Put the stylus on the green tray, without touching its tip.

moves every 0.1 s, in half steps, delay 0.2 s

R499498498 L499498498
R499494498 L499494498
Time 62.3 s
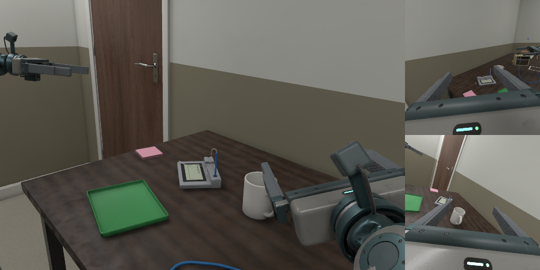C520 R545547362504507600596471499128e487602273 L405536494600507499500490400128e298589447

R499482498e501484502 L499482498e501484502
R499466498e501468502 L499466498e500468500
R499448498e501452502 L499450498e501452502
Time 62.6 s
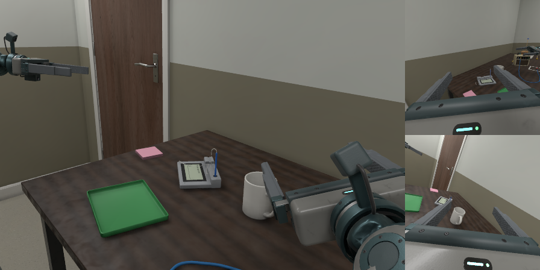C520 R545547362504507600596471499128e487602273 L405535494600507499500490401128e298588447

R499436498e506442499 L496436497e500440504
R499432498e506440499 L496432497e501438506
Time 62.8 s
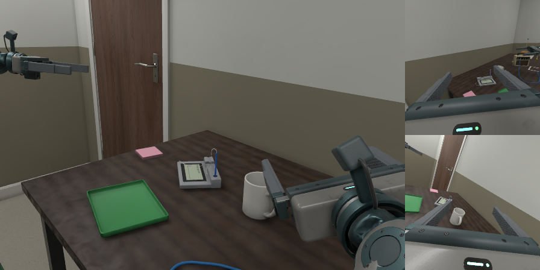C520 R545545362504507600596471499128e488600273 L405533494600507499500490401128e298587447

R499436498e504440500 L499434498e500440504
R497438499e503442501 L499438498e502442504
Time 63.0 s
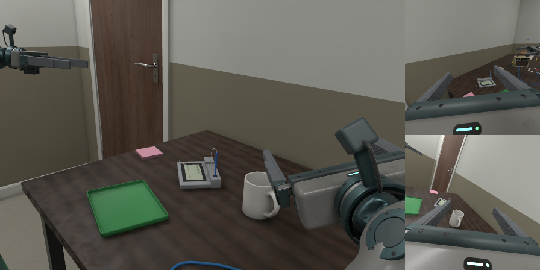C520 R545540362504507600596471499128e488596273 L405529494600507499500490400128e298582448

R497442499e500444500 L499442498e501444502
R499444498e500444500 L499444498e502446499
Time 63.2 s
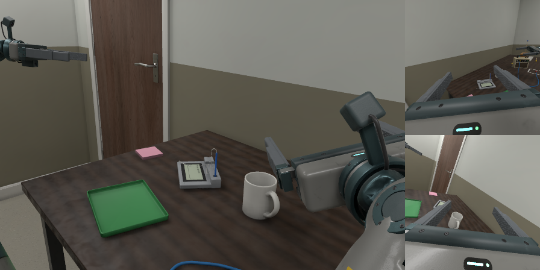C520 R545535362504507600596471499128e488591273 L405523494600507499500490400128e298577448

R499442498e500444500 L499442498e500444500
R499442498e501444502 L499442498e502444499
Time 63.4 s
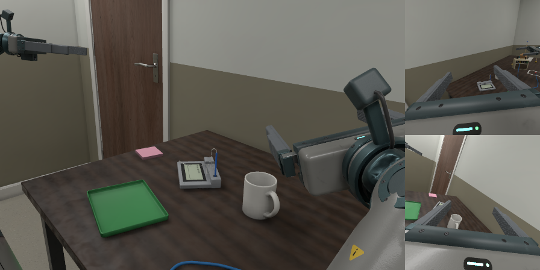C520 R545529363504507600596471499128e488584273 L405518494600507499500490400128e298570448

R499442498e499444503 L499444498e502444499
R499450498e495448503 L499452498e502448495
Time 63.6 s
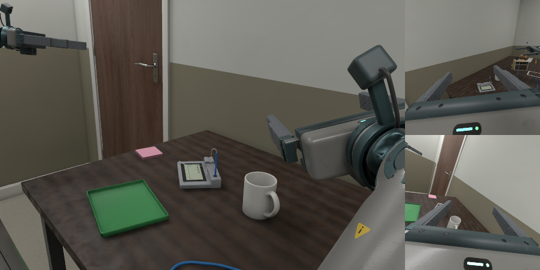C520 R545524362504507600596471499128e488579273 L405513494600507499500490400128e298566448

R498464496e492460502 L497464499e502462492
hold
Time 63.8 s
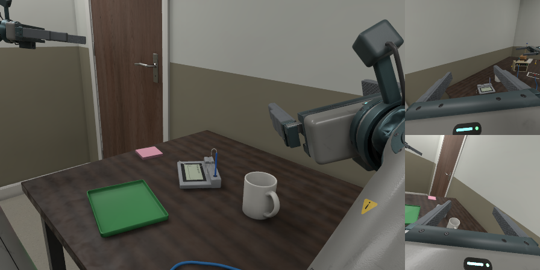C520 R545520363504507600596471499128e488575273 L405509494600507499500490400128e298561448

hold
L499496498
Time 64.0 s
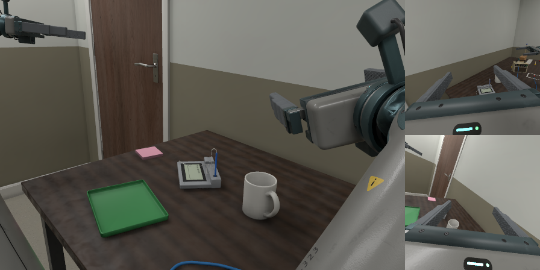C520 R545517362504507600596470499128e487572273 L405506494600507499500490401128e298559447

hold
hold
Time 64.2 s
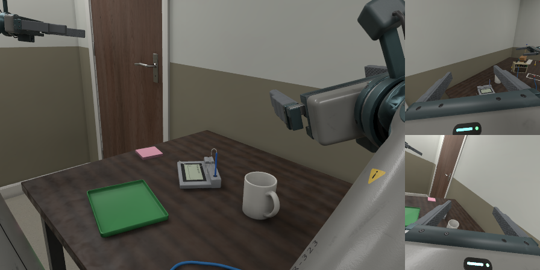C520 R545517362504507600596471499128e487572273 L405506494600507499500490401128e298559447

hold
R494506510497498499496
R491518525494496501484
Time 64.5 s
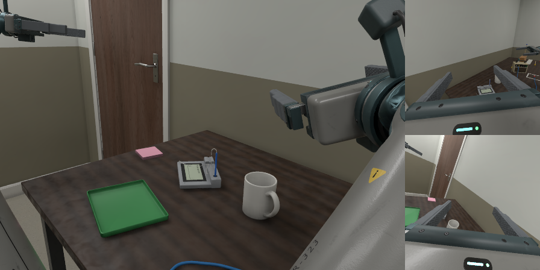C520 R545517362504507600596471499128e487572273 L405506494600507499500490401128e298559447

R483540553487492501500
R478558576480490502487
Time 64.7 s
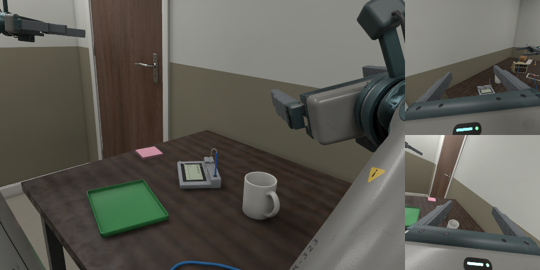C520 R545518364503508600596471500112e488572274 L405506494600507499500490400128e298559447

R473572592474488503500
R469580601472486504487
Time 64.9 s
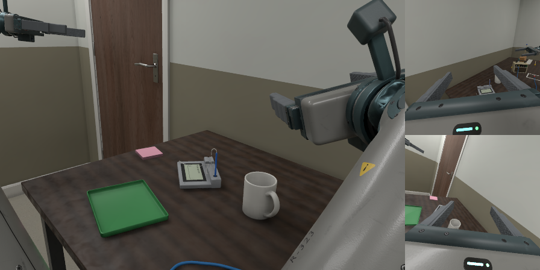C520 R544521367501511599596471502100e488572274 L405506494600507499500490400128e298559447

R468582604470484503500e534488541
R467584605470484503487e537488550
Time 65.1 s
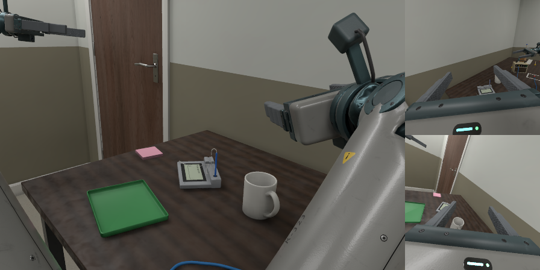C520 R541528377496520598596473509086e491571277 L405506494600507499500490401128e298559447

R467584605470484503500e539488558
R466586603470484503487e537488564
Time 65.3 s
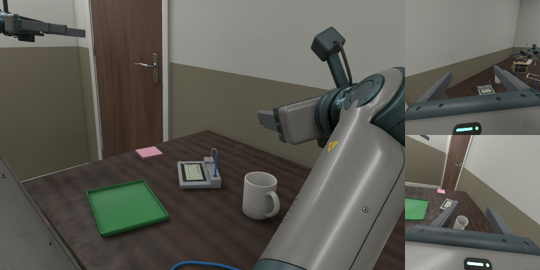C520 R539535386492528596595474516073e493570281 L405506494600507499500490400128e298559447

R466586603470484503500
R466586603470486503487
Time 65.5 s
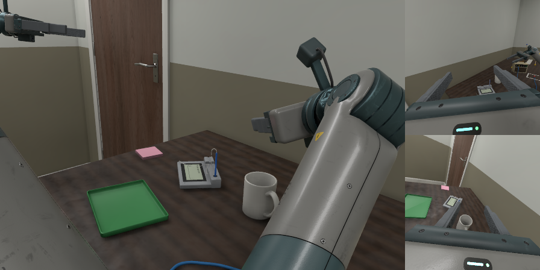C520 R536542395487536593595477522061e496569285 L405506494600507499500490401128e298559447

R465586602470486503500
R464586600470486503487
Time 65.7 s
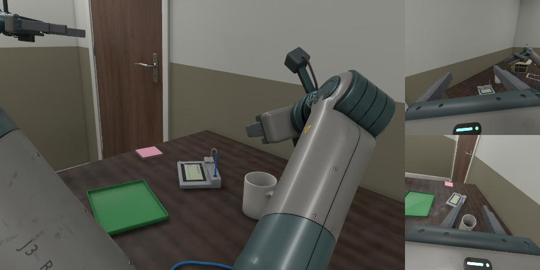C520 R534549403483543589594480528048e499568291 L405506494600507499500490400128e298559447

R464586600470484503500e524486598
R464588600470484503488e520486608
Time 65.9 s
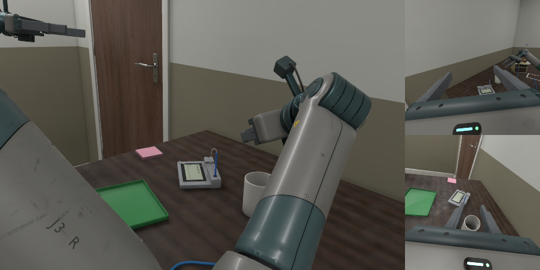C520 R531556412479550584593483533035e501567297 L405506494600507499500490400128e298559447

R463588598470484503500e515484610
R462586592470484503500e510480609
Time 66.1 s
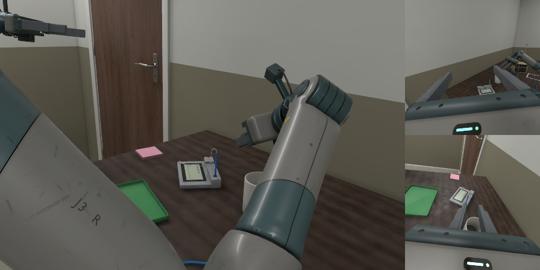C520 R528563420474556579591488539023e503566305 L405506494600507499500490401128e298559447

R465580581471486502500e508478601
R466570567473488501500e504478591
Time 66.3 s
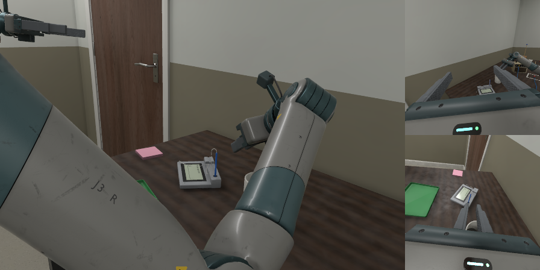C520 R525571428470562572589492544023e504565314 L405506494600507499500490401128e298559447

R474552548478490501500
R482536530484494500500
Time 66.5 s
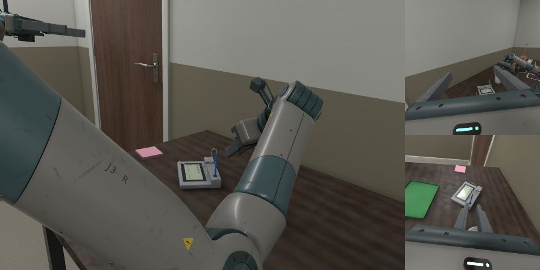C520 R522577434467567566588496548023e504563321 L405506494600507499500490401128e298559447

R490520515491496500500
hold
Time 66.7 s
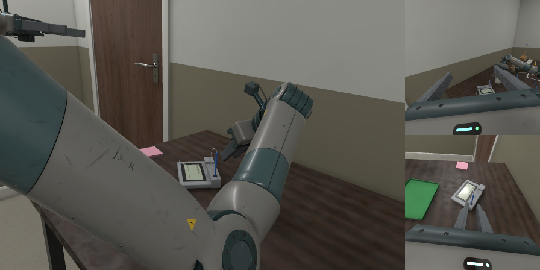C520 R520581437465571561586499550023e505562326 L405506494600507499500490401128e298559447

hold
hold
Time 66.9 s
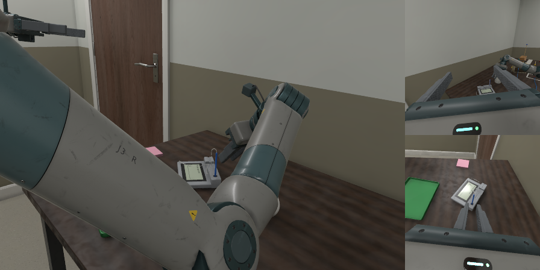C520 R520582438465572560586500551023e505562327 L405506494600507499500490401128e298559447

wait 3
R500496496
hold
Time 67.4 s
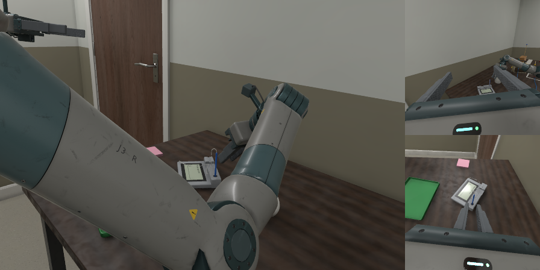C520 R520582438464572560586500551023e505562328 L405506494600507499500490401128e298559447

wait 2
R496506505
R492516511
R485532522
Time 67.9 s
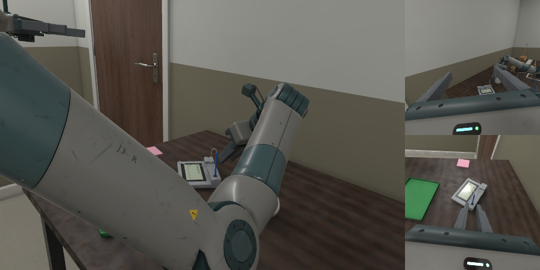C520 R520582438465572560586500551023e505562327 L405506494600507499499490401128e298559447

R481542531
R478548535
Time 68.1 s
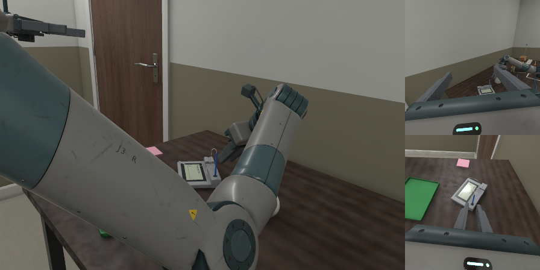C520 R519583439464572560586500551023e504562328 L405506494600507499499490401128e298559447

R480544534
R481538528
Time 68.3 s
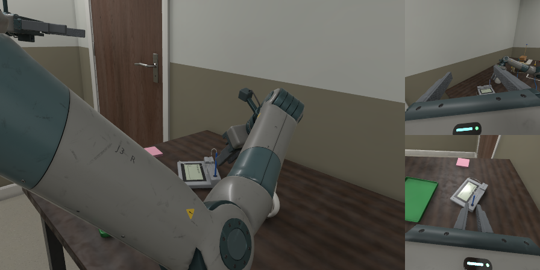C520 R518587442464572560586500551023e502563330 L405506494600507499500490401128e298559447

R485528522
R490520515
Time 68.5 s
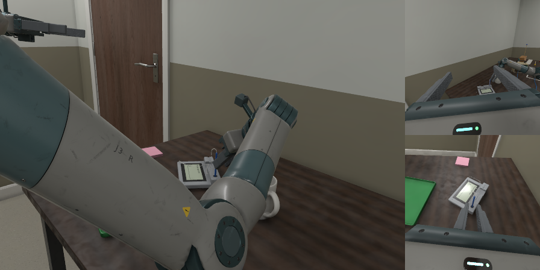C520 R516591445464572560586500551023e501564332 L405506494600507499500490401128e298559447

R492514511
hold
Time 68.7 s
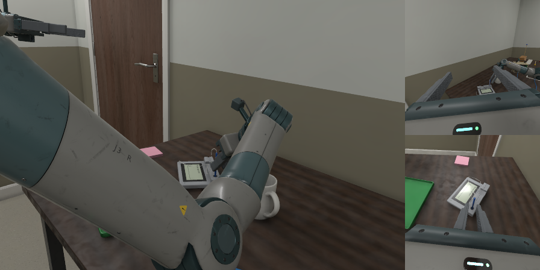C520 R515593447464572560586500551023e500564333 L405506494600507499500490401128e298559447

hold
hold
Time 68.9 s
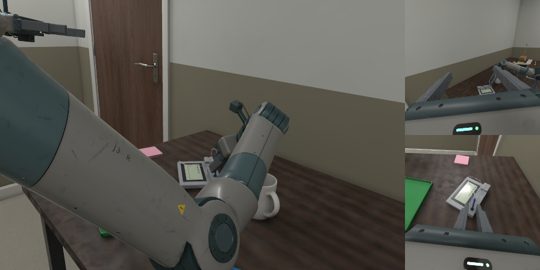C520 R514594448464572560586500551023e499564334 L405506494600507499500490401128e298559447

R501498497500500500477
hold
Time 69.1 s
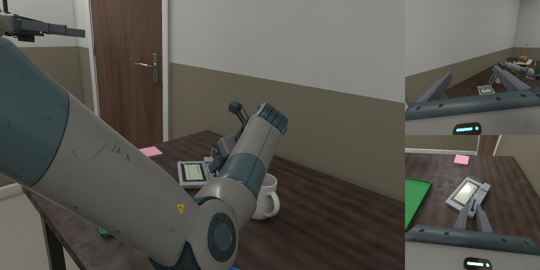C520 R514595448464572560586500551023e499564334 L405506494600507499500490401128e298559447

hold
hold
